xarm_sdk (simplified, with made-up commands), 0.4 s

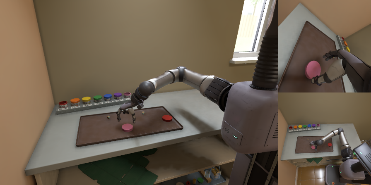R 458 -304 55, 0 0 -100, 89 -46 0, 67, tips 13 0 104, 20 79 106, 5 79 105, -9 34 55. Base. Camera 510 387 461, -16 -92 -35, -99 17 0
arm.set_servo_cartesian([457.9, -303.6, 55.3, 180.0, 0.1, 62.8])
arm.set_gripper_position(703)
arm.move_thumb(12.6, -0.4, 104.5)
arm.move_index(20.2, 78.8, 105.8)
arm.move_middle(5.3, 78.8, 105.2)
arm.move_ring(-8.8, 34.2, 54.9)
base.move(0.0, 0.0, 0.0)

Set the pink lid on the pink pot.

arm.set_servo_cartesian([458.0, -303.3, 46.4, 180.0, 0.1, 62.8])
arm.set_gripper_position(705)
arm.move_thumb(12.7, -0.7, 104.4)
arm.move_index(20.2, 78.6, 105.9)
arm.move_middle(5.2, 79.2, 105.2)
arm.move_ring(-8.8, 33.9, 54.1)
base.move(0.2, 0.0, 0.0)
